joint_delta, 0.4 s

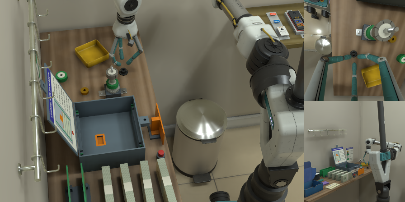R joints 106 76 -88 99 -89 98 -141, 506 -412 63, 5 -2 -100, 96 -28 6, 24, tips 0 -18 199, 16 9 199, -16 9 199. Torso joints 251. Base. Camera 495 790 1276, -5 -64 -77, -100 4 4

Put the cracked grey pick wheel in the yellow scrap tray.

R601430521520506569584527t500486501i512507501m488507501 T498 B500500500
